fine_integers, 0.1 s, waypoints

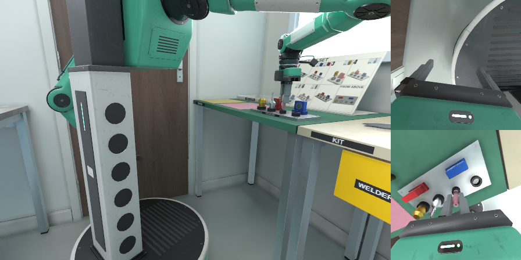R 431 -396 867, 0 0 -100, -69 -72 0, 17. L 83 262 362, 9 0 -100, -21 -98 -2, 110. Base. Camera -402 -665 941, 72 65 -24, 67 -74 1
43150,-39644,86730,-29126,11756,-58,1660,8319,26243,36173,-31120,3368,-1402,11000,0,0,0

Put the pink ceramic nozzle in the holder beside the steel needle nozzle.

43199,-39657,85624,-29150,11753,-70,813,8306,26256,36167,-31129,3367,-1418,11000,-2,7,-2
